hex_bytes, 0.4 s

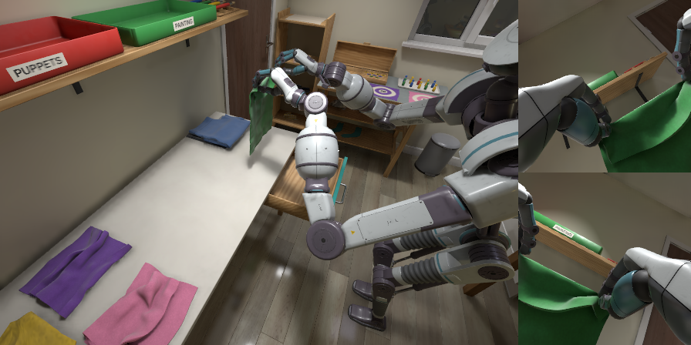R 104 405 1123, -86 46 21, -45 -89 12, 0, tips 21 54 151, 28 66 153, 5 71 155. L 17 405 931, -73 47 50, 39 88 -26, 0, tips 22 -53 151, 30 -72 155, 6 -68 153. Base. Camera 1649, 3 68 73, 100 -4 0

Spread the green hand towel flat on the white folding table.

800800800800800800FFF800800800800800800800800800800800800800800800FFF80080080080080080080080080080D9D2807
